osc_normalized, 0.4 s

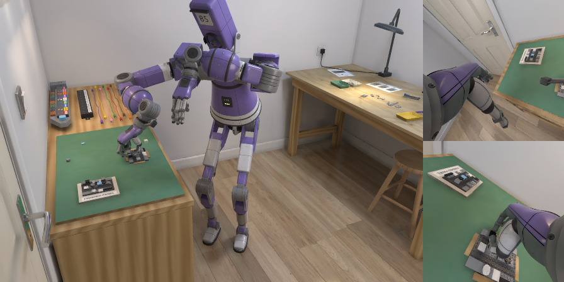R 541 -280 28, 4 3 -100, 62 -78 0, 4, tips 18 33 107, 19 59 108, 7 44 63, -10 42 56. L 532 -39 250, 0 0 -100, -100 0 0, 96, tips 15 12 123, 21 -106 124, 4 -106 125, -13 -107 122. Base. Camera 1662 457 766, -84 -28 -46, -32 95 0

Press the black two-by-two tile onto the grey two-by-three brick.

[0.000, 0.006, -0.017, -0.018, -0.013, 0.000, 1.00, 0.000, 0.000, 0.000, 0.000, 0.000, 0.000, 0.000, 0.000, 0.000, 0.000, 0.000, 0.000, 0.000, 0.000, 0.000, 0.000, 0.000, 0.000, -1.00, 0.000, 0.000, 0.000, 0.000, 0.000, 0.000, 0.000, 0.000, 0.000, 0.000, 0.000, 0.000, 0.000, 0.000, 0.000]
